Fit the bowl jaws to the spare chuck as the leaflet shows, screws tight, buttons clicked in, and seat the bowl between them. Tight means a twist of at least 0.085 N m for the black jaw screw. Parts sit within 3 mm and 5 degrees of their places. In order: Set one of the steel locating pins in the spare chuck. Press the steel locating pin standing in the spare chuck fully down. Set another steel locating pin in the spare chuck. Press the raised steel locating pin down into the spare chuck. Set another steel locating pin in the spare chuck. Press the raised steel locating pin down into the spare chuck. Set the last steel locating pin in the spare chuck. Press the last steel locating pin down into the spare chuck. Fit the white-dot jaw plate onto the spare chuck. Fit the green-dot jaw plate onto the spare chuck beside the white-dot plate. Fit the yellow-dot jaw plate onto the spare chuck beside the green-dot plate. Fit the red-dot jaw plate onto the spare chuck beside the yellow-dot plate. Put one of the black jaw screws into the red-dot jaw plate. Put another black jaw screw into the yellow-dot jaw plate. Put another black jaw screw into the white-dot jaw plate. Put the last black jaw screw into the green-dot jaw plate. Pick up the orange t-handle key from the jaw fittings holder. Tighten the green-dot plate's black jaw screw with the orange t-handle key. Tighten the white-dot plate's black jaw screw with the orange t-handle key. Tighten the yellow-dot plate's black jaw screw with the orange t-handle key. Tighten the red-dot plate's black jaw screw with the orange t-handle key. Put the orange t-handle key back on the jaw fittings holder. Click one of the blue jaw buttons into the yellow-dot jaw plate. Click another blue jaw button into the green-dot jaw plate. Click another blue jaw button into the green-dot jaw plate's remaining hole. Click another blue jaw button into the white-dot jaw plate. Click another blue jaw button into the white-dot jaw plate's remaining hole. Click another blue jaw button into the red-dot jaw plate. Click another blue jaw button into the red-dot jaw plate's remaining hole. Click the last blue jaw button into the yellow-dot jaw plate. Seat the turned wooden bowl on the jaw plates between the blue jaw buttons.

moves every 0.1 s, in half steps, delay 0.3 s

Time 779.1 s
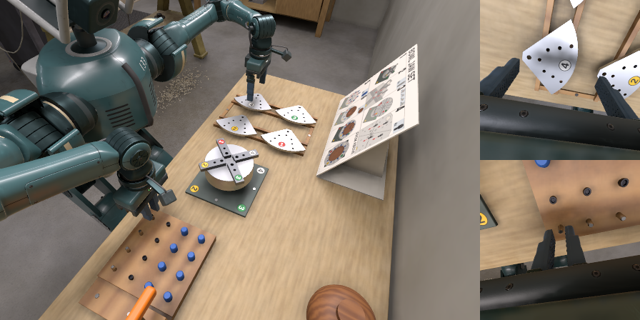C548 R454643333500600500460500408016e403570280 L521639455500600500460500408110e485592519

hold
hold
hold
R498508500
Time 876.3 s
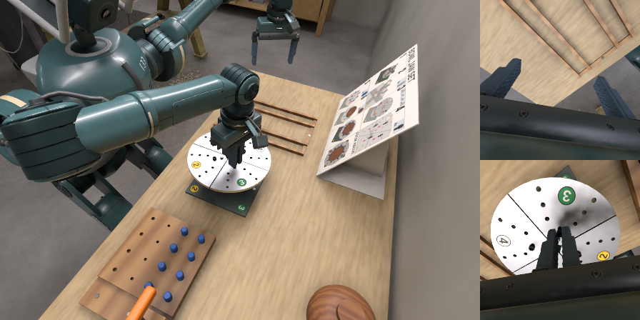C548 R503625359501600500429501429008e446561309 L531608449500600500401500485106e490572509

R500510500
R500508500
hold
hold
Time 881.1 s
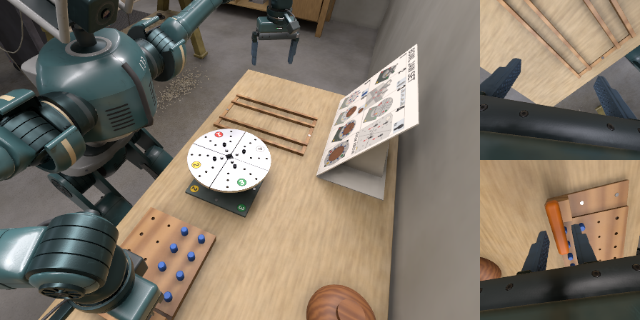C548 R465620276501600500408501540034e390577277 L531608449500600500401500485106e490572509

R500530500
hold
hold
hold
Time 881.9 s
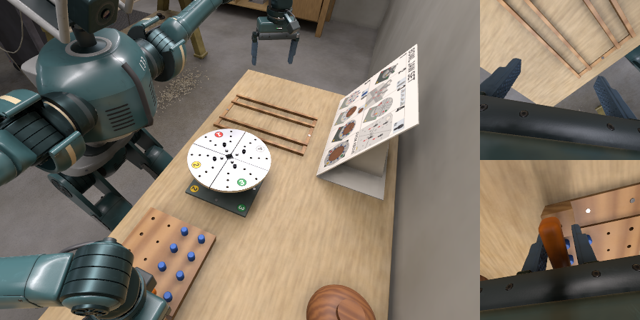C548 R466633275501600500409501541032e390584275 L531608449500600500401500485106e490572509

R500498500
R500478500
R500452500
R500434500
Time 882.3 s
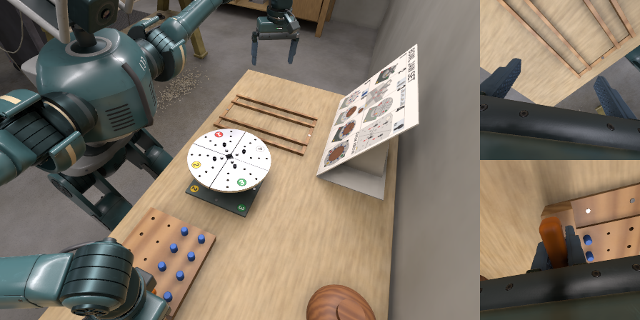C548 R466633275501600500409501541017e390584275 L531608449500600500401500485106e490572509

R502432500500498500500
R506444509500480500500
R511456522500458500500
R520466547500444500500e524474507
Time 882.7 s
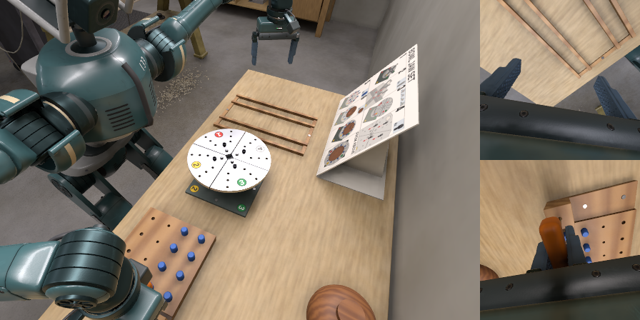C548 R465623275501600500409501541017e390582276 L531608449500600500401500485106e490572509

R531470571500442500500e535464511
R539472588500446500500
R542474593500450500500
R542478593500456500500
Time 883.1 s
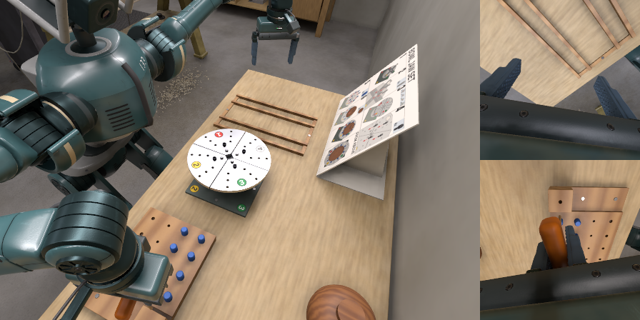C548 R469614282501600500401501512017e393577277 L530608449500600500401500485106e490572509

R542482593500460500500e558464524
R543482595500462500500e560464530
R543482595502462500500e562466534
R545482595502464500500
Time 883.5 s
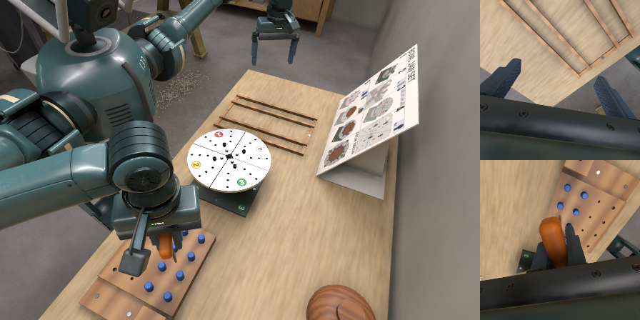C548 R477609302501600499403501477017e404570280 L531608449500600500401500485106e490572509

R545484595500464500500
R543486595500462500500
R543486595500460500500e565478547
R543488595502458500500e565480554
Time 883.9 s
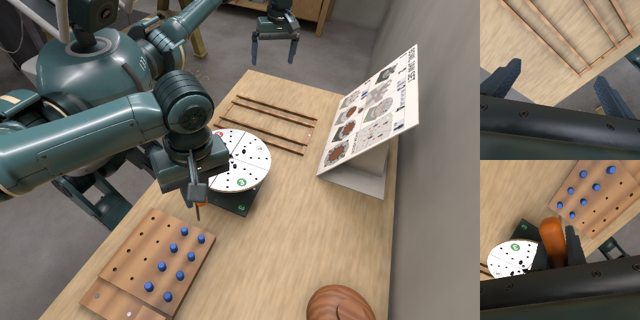C548 R486606322501600500412501452017e417563287 L531608449500600500401500485106e490572509

R545488595502456498500
R542494591500450500500
R541498585500444500500
R530508565500442500500
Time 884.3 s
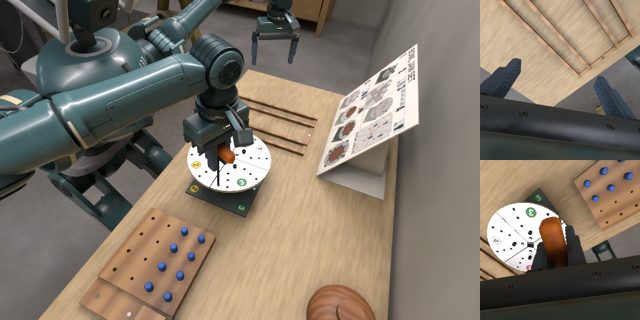C548 R495603342500600500430500428017e431558297 L531608449500600500401500485106e490572509

R519514541502446498500e529508522
R508518519502464498500e513508505
R503518505
R500514500500498500500
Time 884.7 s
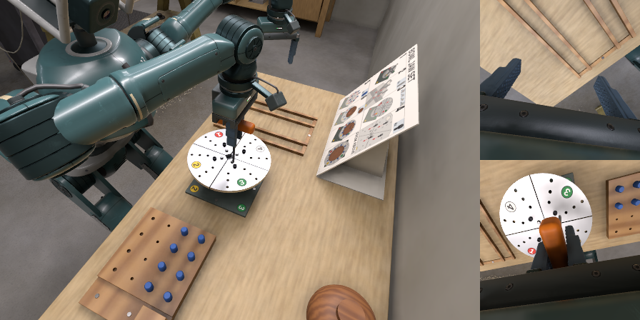C548 R502604358500600500464500407017e444559308 L531608449500600500401500485106e490572509

hold
hold
hold
R500506498
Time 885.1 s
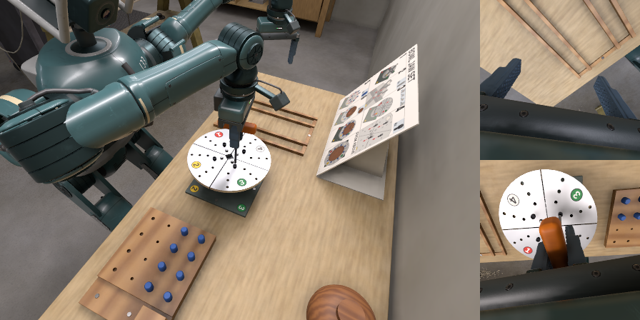C548 R503607359501600501474501403017e446560309 L531608449500600500401500485106e490572509

R500512498
R500516500
R502514500500506500500
R500508500500542500500
R500504500500584500500e490480510
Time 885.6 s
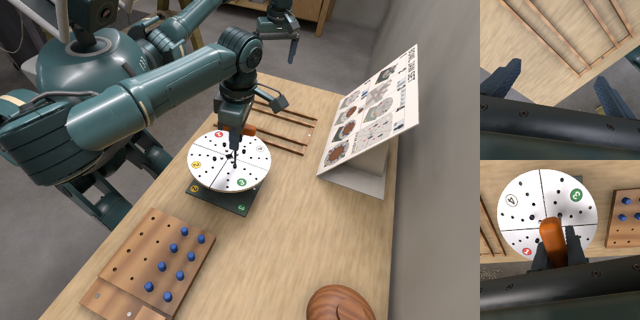C548 R503609359501600501474501403017e446561308 L531608449500600500401500485106e490572509

R500504500500606500500
R500504498500610500500
R500504498500610500500e487472515
R500504500500610500500
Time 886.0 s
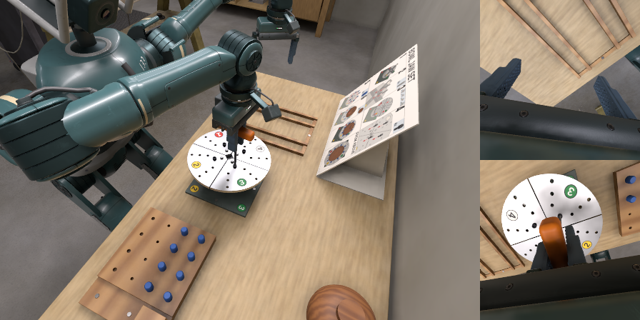C548 R503610359501600501432501426017e445558309 L530608449500600500401500485106e490572509

R500504500498610500500
R500504500500610500500e486470521
R500504498500612500500
R498504500500610500500
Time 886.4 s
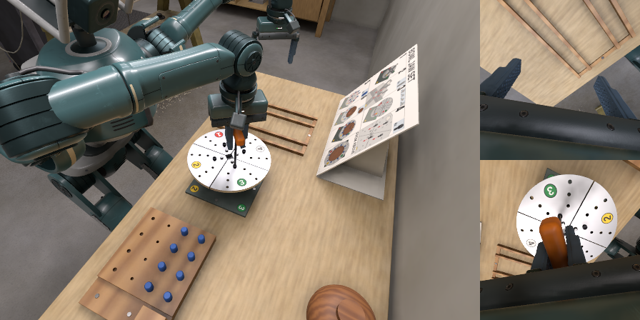C548 R503610359501600501401501486017e443554311 L530608449500600500401500485106e490572509

R498502500500610500500e485472528
R498502500500610502500
R498502500500610502500
R498502500500608502500e487470535
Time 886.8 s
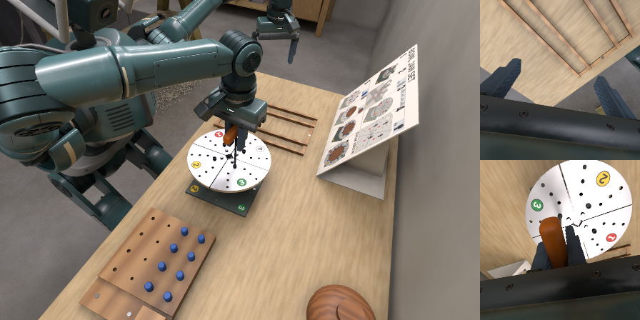C548 R503610359501600501420501560017e440549316 L530608449500600500401500485106e490572509

R498502500500608500500e491480526
R498502500498610502500e498494511
R500502500500610502500e503500503
R500502500500610502500e502500502
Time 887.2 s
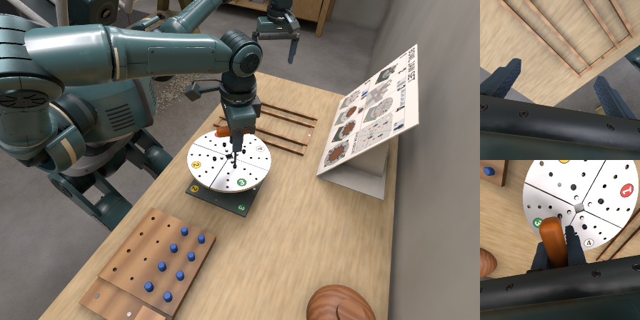C548 R503610359502600501486499599017e437543322 L531608449500600500401500485106e490572509

R498502500500608502500e502502500
R498502500500608502500e504502499
R498502500500610502500e502500500
R498502502500610502500e502500502
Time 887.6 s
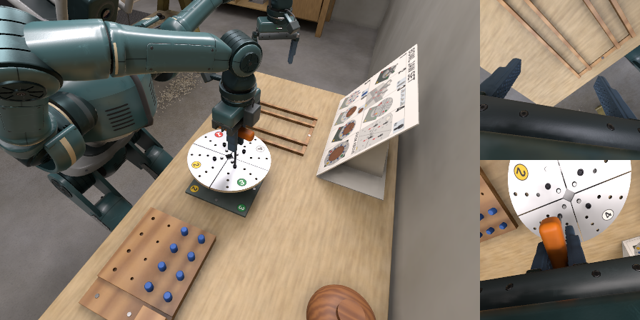C548 R503610359501600500567499574017e436542323 L531608449500600500401500485106e490572509

R500502502500608502500e502504500
R500502500500608502500
R500502500502610502500
R498500502502602500500
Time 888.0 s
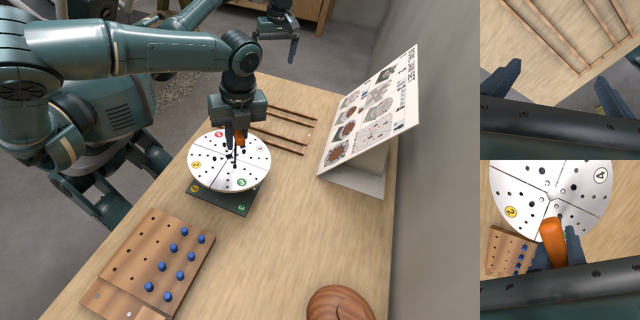C548 R503610359501600500599499515017e436542323 L531608449500600500401500485106e490572509

R498492502500554500500
R500486502500498500500
R500486502500444502500
R500494498500408500500
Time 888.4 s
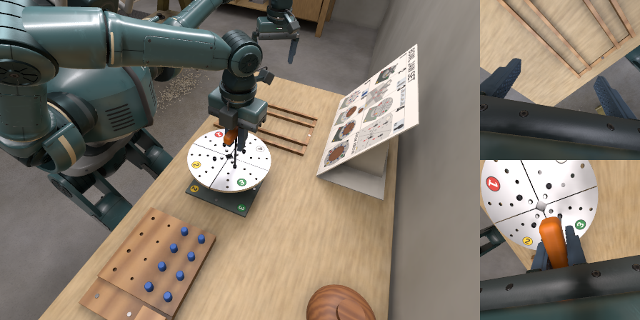C548 R503610359501600500583499445017e434539329 L531608449500600500401500485106e490572509

R500500498500392500500
R500500498500388500500
R502500500500388500500
R500500500500388500500
